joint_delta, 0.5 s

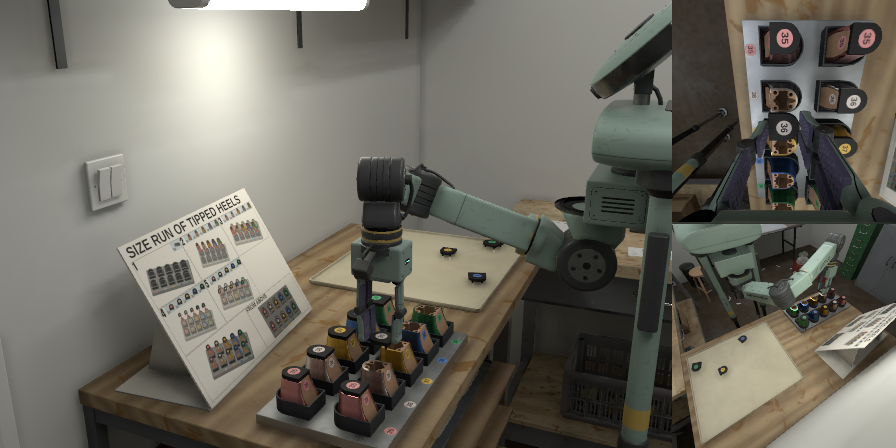R joints -9 108 -73 94 -70 105 18, 479 425 978, 0 0 -100, 100 1 0, 38. Torso joints 581. Base. Camera 82 1337 1451, 44 -85 -29, -89 -46 -2

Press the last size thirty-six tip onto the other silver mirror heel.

R470493477472483489493490 B500500500
